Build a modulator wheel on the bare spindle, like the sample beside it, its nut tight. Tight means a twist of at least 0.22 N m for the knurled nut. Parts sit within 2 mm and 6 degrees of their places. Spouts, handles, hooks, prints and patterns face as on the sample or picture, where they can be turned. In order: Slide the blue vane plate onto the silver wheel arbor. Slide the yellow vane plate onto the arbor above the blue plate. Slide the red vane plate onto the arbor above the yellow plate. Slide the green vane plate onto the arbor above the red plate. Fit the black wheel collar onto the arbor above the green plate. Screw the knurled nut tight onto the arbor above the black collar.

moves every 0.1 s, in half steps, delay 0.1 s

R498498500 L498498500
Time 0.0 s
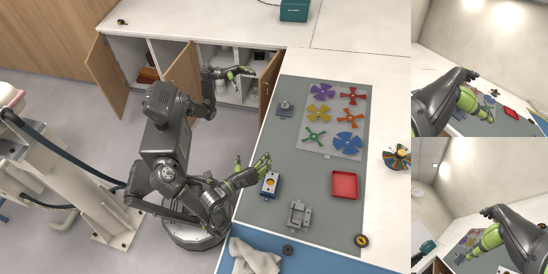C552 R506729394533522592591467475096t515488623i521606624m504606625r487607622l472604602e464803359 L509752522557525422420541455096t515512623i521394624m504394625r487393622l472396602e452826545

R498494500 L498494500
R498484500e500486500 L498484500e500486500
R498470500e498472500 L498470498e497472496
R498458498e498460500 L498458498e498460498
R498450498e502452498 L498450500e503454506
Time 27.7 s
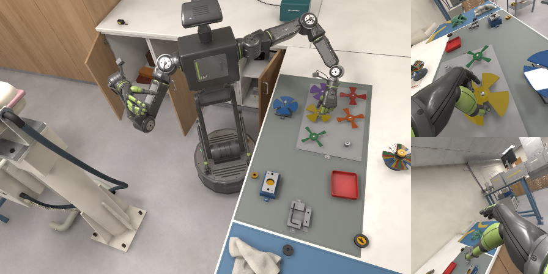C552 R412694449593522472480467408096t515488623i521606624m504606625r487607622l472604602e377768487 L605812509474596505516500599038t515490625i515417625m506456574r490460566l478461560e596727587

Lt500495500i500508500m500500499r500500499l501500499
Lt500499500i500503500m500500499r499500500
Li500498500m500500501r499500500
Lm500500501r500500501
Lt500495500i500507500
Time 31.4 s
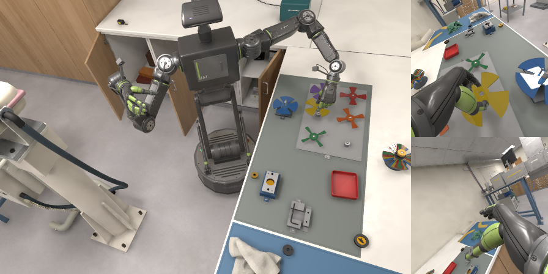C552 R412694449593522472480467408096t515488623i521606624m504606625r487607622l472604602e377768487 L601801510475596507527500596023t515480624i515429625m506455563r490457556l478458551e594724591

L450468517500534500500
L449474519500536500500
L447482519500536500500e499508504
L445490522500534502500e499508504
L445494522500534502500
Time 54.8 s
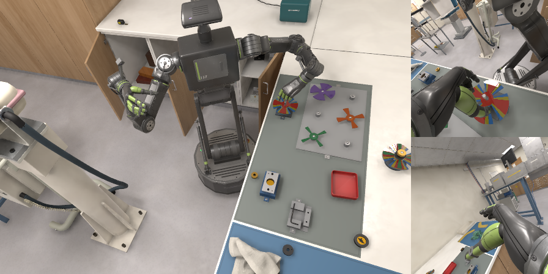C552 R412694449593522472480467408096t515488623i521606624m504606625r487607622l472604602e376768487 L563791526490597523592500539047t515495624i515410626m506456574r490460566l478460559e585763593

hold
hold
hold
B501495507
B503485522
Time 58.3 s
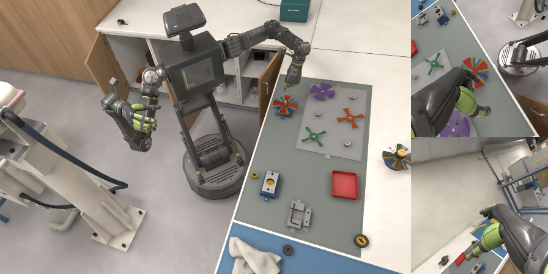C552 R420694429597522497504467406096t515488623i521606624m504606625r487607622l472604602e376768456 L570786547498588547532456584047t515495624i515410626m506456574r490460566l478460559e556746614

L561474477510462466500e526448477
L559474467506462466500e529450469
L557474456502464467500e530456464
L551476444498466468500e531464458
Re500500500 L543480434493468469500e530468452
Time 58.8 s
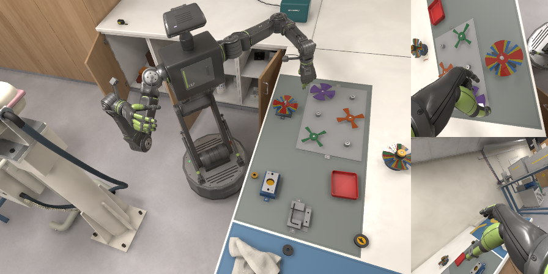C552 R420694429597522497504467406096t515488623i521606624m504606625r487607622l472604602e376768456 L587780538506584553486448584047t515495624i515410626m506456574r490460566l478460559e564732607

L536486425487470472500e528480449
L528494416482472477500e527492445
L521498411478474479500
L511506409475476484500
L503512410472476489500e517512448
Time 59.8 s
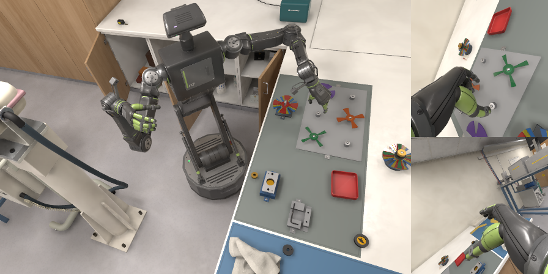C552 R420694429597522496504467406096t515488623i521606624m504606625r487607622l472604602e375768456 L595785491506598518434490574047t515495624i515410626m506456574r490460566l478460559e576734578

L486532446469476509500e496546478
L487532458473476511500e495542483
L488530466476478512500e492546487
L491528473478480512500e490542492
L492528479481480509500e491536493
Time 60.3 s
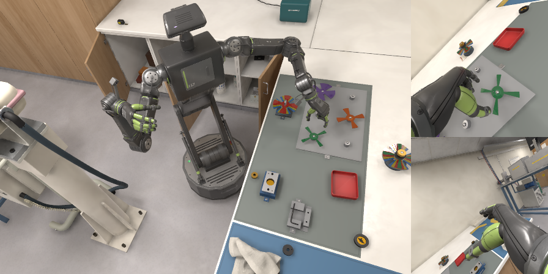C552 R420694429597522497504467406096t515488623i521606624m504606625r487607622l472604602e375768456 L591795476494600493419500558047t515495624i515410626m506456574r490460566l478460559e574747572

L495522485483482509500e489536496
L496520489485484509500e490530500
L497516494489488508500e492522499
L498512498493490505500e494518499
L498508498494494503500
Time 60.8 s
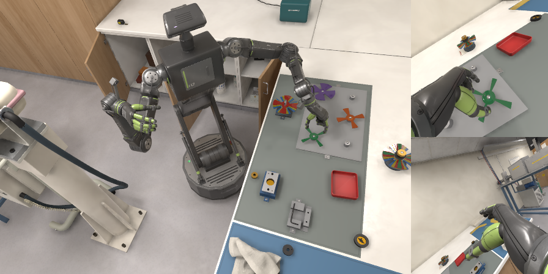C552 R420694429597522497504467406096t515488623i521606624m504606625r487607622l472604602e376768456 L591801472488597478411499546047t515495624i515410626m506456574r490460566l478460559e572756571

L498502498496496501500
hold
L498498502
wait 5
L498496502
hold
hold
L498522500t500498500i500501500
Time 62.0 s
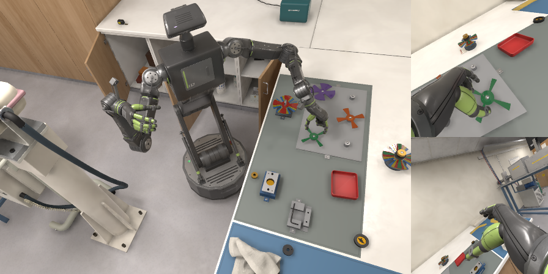C552 R420694429597522497504467406096t515488623i521606624m504606625r487607622l472604602e375768456 L590801471488596476410500543047t515495624i515410626m506456574r490460566l478460559e571757572

L497546496t500496500i500504500
L495548497t500496500
L496534499500502500500t500496500i500504500
L498520500t500496500i500504500
L498510502500500500500t500498500i500502500
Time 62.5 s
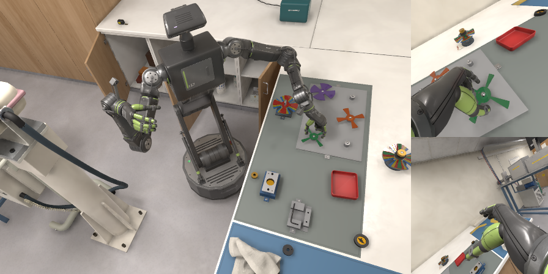C552 R420694429597522497504467406096t515488623i521606624m504606625r487607622l472604602e375768456 L590811471487596476410499544041t515491624i515414626m506456574r490460566l478460559e570761571

L498504502t500492500i500508500m500500498r500499498l501500499
Lt500498500i500503500m500500501r500499500l501500500
Lt501491499i501509499m500500499r500500498l500500499
Lt500503500i500497500m500500501r500500501l500501501
Lt500497500i500505500
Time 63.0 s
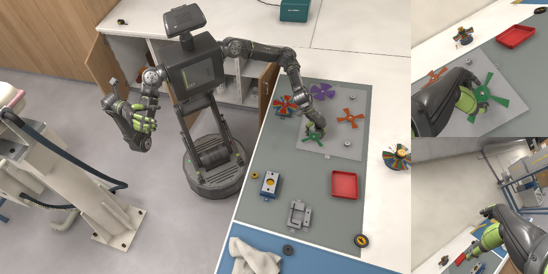C552 R420694429597522497504467406096t515488623i521606624m504606625r487607622l472604602e375768456 L590813471487596476410499544030t515485624i516422625m506456574r490459565l479460559e569762571

Lt500491500i499504500r500500501
L496498501t500499500i500502500
Lt500494499i500506499m500500499r500500499l500499499
Lt501489498i502513498m500500497r500500497l501500498
Lt501483496i502517496l501500497
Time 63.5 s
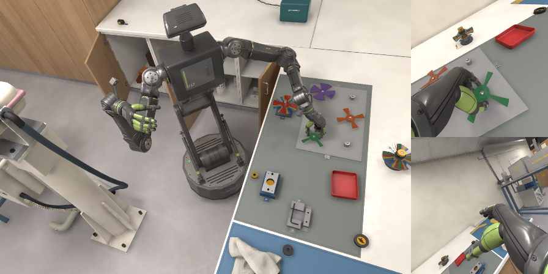C552 R420694429597522497504467406096t515488623i521606624m504606625r487607622l472604602e375768456 L590813471487596476410499544026t515482624i515425625m506456574r490460566l479461559e569762571

Lt501484497m500500497r500500497l501500497
Lt501482496i501517496m500500497r500500497
Lt501483497m500500497r500500497l500500498
Lm500500497r500500497l500500498
L498496502m500500497r500500497l500499498
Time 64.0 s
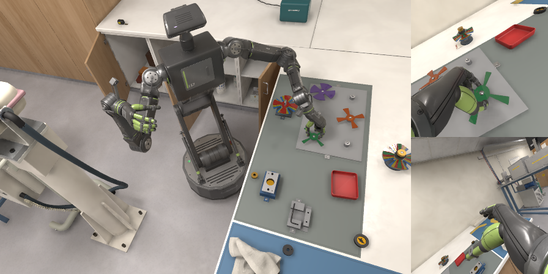C552 R420694429597522497504467406096t515488623i521606624m504606625r487607622l472604602e375768456 L590813471487596476410499544023t515480624i515428625m506456568r490460561l479461555e569762571

L498488502
L500476502m500500497r500499498l500499498
L500458500
L498450500
L498464502m500499498r499499499l500499499
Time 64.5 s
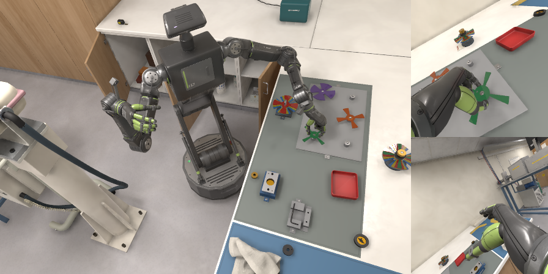C552 R420694429597522497504467406096t515488623i521606624m504606625r487607622l472604602e375768456 L590808471487596476410499544023t515480624i514427625m506456564r490459558l479460552e570760571

hold
hold
L498498500t500482496r500499499
hold
hold
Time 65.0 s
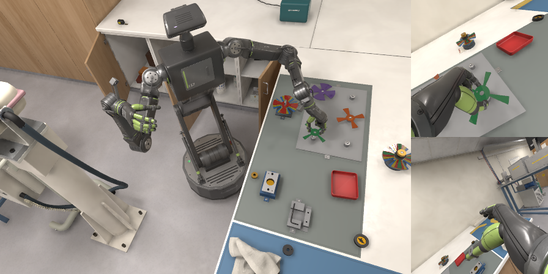C552 R420694429597522497504467406096t515488623i521606624m504606625r487607622l472604602e375768456 L590804471487596476410499544023t515480624i514427625m506455562r490458556l478459551e571759571

L494490511500516500500
L490482522500532500500
L489478528500538500500
L486478527500538500500
L486478525500538500500
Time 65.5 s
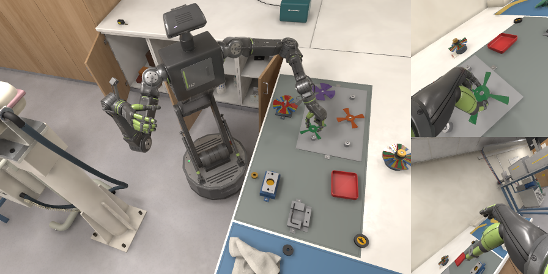C552 R420694429597522497504467406096t515488623i521606624m504606625r487607622l472604602e375768456 L588801475482596480422499563023t515480624i514427625m506455562r490458556l478459551e572752577

L486480525500538500500
L488480526500536500500
L486480527500536500500
L486482527500538500500
L484484527500538502500
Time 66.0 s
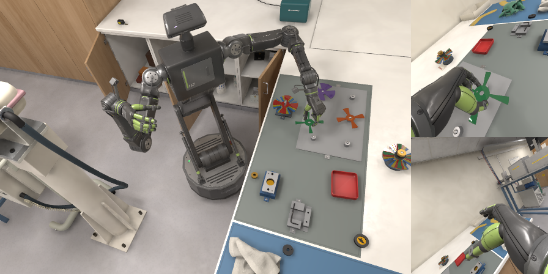C552 R420694429597522497504467406096t515488623i521606624m504606625r487607622l472604602e376768456 L584796482477596487449499586023t515480624i514427625m506455562r490458556l478459551e574739584

L485486529500538502500
L485488529500538500500
L483490529500538500500
L483492529500538500500
L483494529500538500500
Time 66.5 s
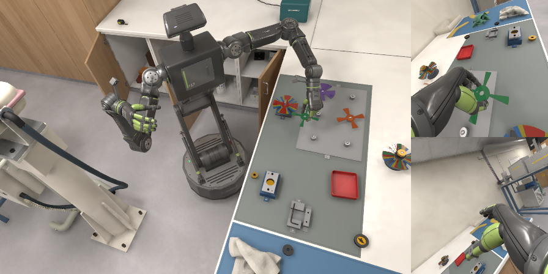C552 R420694429597522497504467406096t515488623i521606624m504606625r487607622l472604602e376768456 L580793490473596496483499598023t515480624i514427625m506455562r490458556l478459551e573731588

L483496529502540502500
L481498532502540502500
L481498530500538500500
L483498531500536500500
L483498531500538500500
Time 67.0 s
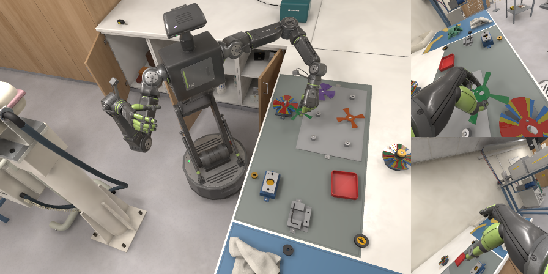C552 R420694429597522497504467406096t515488623i521606624m504606625r487607622l472604602e376768456 L576793499473596506519499598023t515480624i514427625m506455562r490458556l478459551e573729588

L483500529502538500500
L483500529502538500500
L483498531500538500500
L481498532500536502500
L481498530502536502500
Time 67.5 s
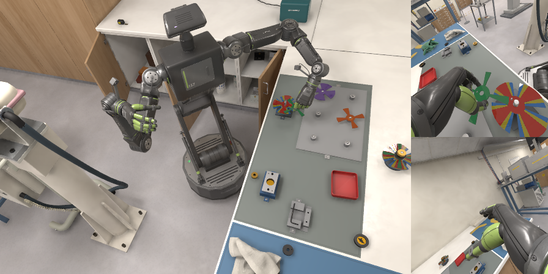C552 R420694429597522497504467406096t515488623i521606624m504606625r487607622l472604602e376768456 L572793507477596515553499585023t515480624i514427625m506455562r490458556l478459551e573732587

L481498530502538500500
L483498529502538500500t499483496r500499499
L481500532502536500500
L481500532502536500500
L481500532502538500500
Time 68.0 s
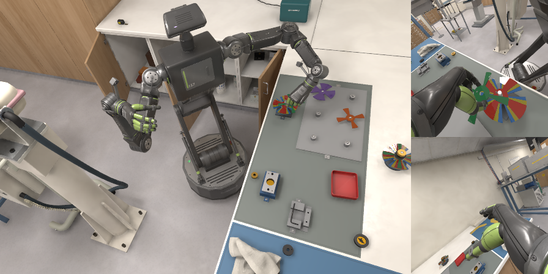C552 R420694429597522497504467406096t515488623i521606624m504606625r487607622l472604602e376768456 L568794516484596524579498561023t513480624i514427625m506455562r490457556l478459551e574735586

L481498530500538502500
L481500530500536502500
L483504529502532500500t502483497i503517497
L484506527502526500500
L489510518
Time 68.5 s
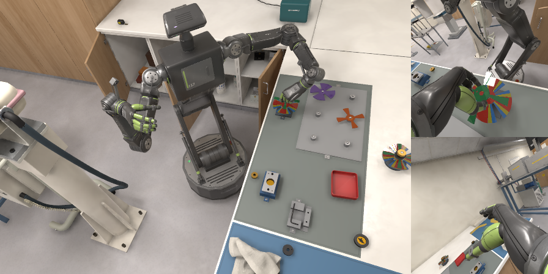C552 R420694429597522497504467406096t515488623i521606624m504606625r487607622l472604602e376768456 L563795524493596528595498530023t513480624i515427625m506455562r490457556l478459551e574737585

L493512509500504500500
hold
hold
L500498500
hold
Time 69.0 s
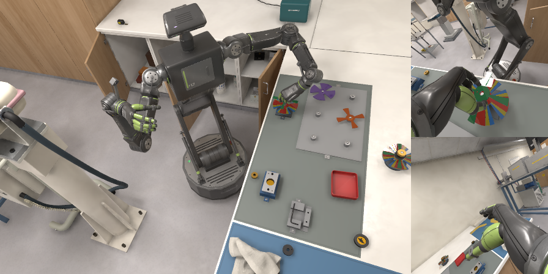C552 R420694429597522497504467406096t515488623i521606624m504606625r487607622l472604602e376768456 L563797525494596528596498528023t513480624i516427626m506455562r490457556l478459551e573737586

L498498500502498500500t503483496
L500496500507492503500
L502496500511488504500
L502498500509492503500
hold
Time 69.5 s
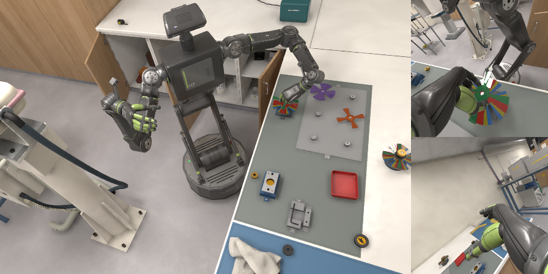C552 R420694429597522497504467406096t515488623i521606624m504606625r487607622l472604602e376768456 L563796525490594534594498534023t515480624i516427626m506455562r490457556l478459551e573740584

L498502502
L498506502
L498508500
L498508500
L498506502
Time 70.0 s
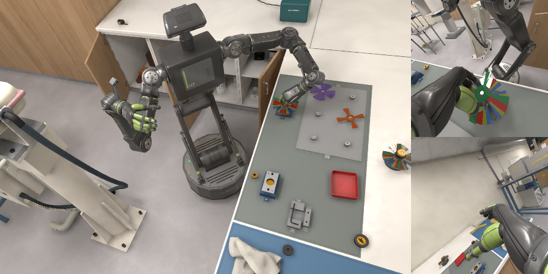C552 R420694429597522497504467406096t515488623i521606624m504606625r487607622l472604602e376768456 L563798525490594534594498534023t515479624i516427626m506455562r490457556l478459551e573741584

hold
hold
hold
L498496502488502500500
L498496502480504499500
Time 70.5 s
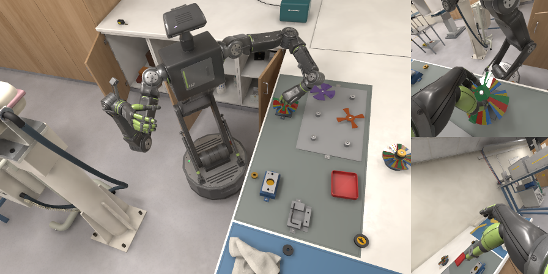C552 R420694429597522497504467406096t515488623i521606624m504606625r487607622l472604602e376768456 L563799525490594533594499534023t515479624i516427626m506455562r490457556l478459551e573741584

L497504505484504501500
L496516503
L498522500
L500520500
L498514502
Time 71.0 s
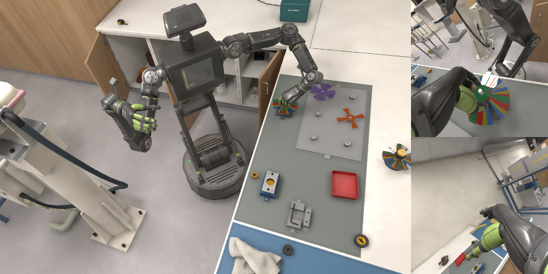C552 R420694429597522496504467406096t515488623i521606624m504606625r487607622l472604602e376768456 L563803525490597524595502532023t515479624i516427626m506455562r490457556l478459551e573737586

L498506502
hold
hold
L498498500
hold
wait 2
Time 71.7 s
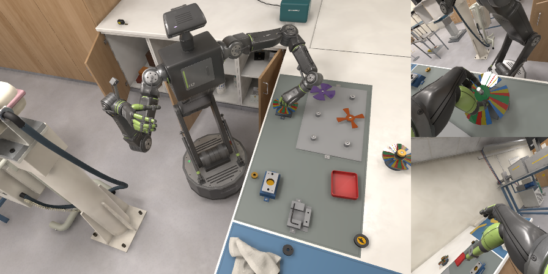C552 R420694429597522497504467406096t515488623i521606624m504606625r487607622l472604602e376768456 L563805525490597524595502532023t515479624i516427626m506455562r490457556l478459551e573739586

Lt501491499i501509499
Lt500499500i500501500
Lt500502500i500498500
Lt500504500i500496500
Lt500510500i500490500m500501503r500501502l500501502
Lt500515500i500485499m500501507r500503503l500501504
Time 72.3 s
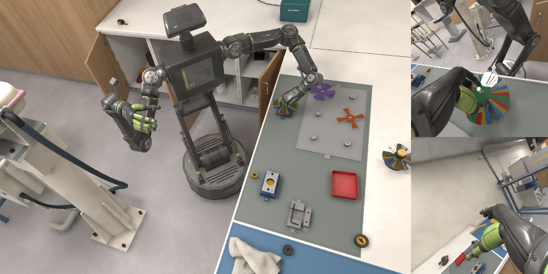C552 R420694429597522497504467406096t515488623i521606624m504606625r487607622l472604602e376768456 L563805525490597524595502532028t515483624i516423626m506455562r490457556l478459551e573739586

Lt500511500i500489499m500502507r500502506l500501503
Lm500501507r500501504l501501505
Lm500500505l501501504
Lm500499504r500500502l501501504
L498488502r500500502l500500502
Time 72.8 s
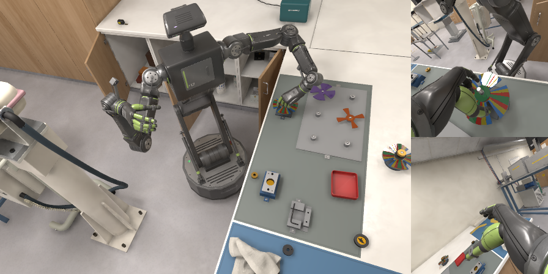C552 R420694429597522497504467406096t515488623i521606624m504606625r487607622l472604602e376768456 L563805525490597524595502532047t515496624i516410625m506457573r490459562l479461558e573739586

L498470502r500500502
L498448502r500500502
L498430502r500500502
L498438500r500500502
L496468501
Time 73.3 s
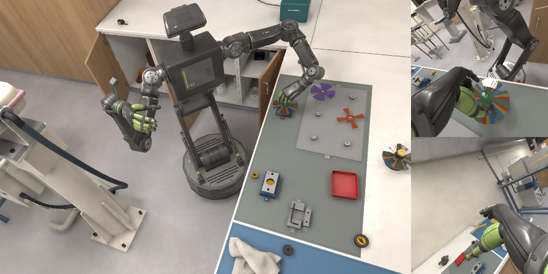C552 R420694429597522497504467406096t515488623i521606624m504606625r487607622l472604602e376768456 L563793525490597524595502532047t515496624i516410625m506456574r490460565l478461559e573733587

hold
hold
hold
hold
hold
B505498495
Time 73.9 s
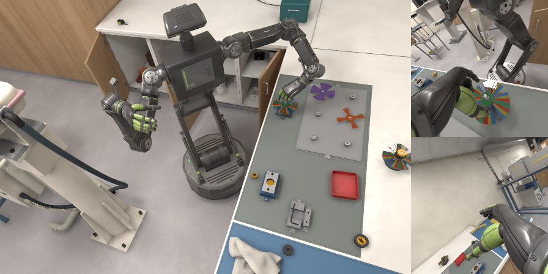C552 R420694429597522497504467406096t515488623i521606624m504606625r487607622l472604602e376768456 L563791525490597524595502532047t515496624i516410625m506456574r490460566l478461559e573731588

B513496487
B523493477
B532489468
L500500490 B539486461
B545484455
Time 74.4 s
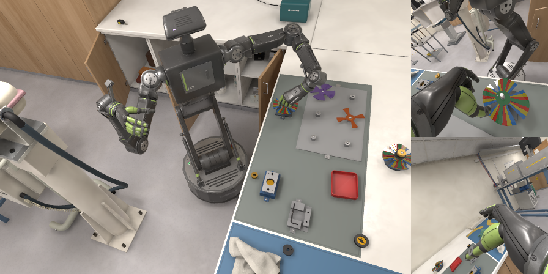C552 R411694420597522489497467406096t515488623i521606624m504606625r487607622l472604602e367768448 L561791504492597524597502524047t515496624i516410625m506456574r490460566l478461559e577732560

B550482450
B554481446
B555480444
B555480443
B554480445
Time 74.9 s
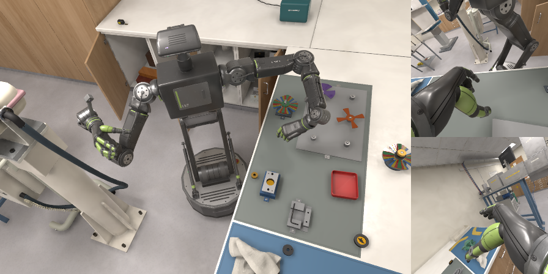C552 R388694400593522471480467408096t515488623i521606624m504606625r487607622l472604602e352768437 L551791456496597526600502506047t515496624i516410625m506456574r490460566l478461559e577731514

B552481448
B547483453
B541486458
B534488465
B526491473
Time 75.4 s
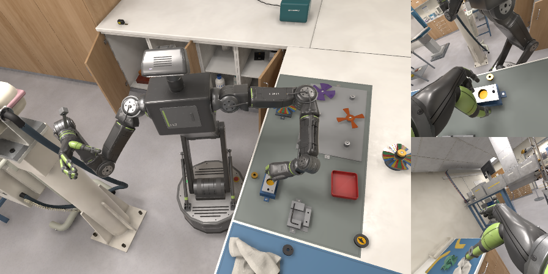C552 R359695384586522454462467413096t515488623i521606624m504606625r487607622l472604602e331768428 L530791407501596526599502487047t515496624i516410625m506456574r490460566l478461559e567730460

B518494482
B509497492
hold
hold
hold
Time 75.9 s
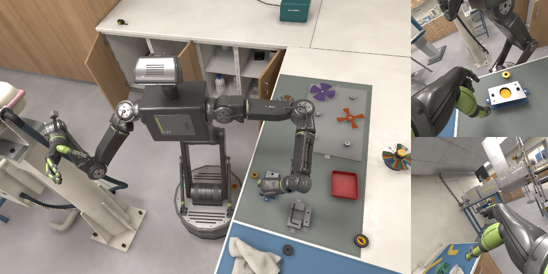C552 R350694381583522449457467416096t515488623i521606624m504606625r487607622l472604602e324768426 L522791394503597526598502481047t515496624i516410625m506456574r490460566l478461559e562730444

hold
hold
hold
hold
hold
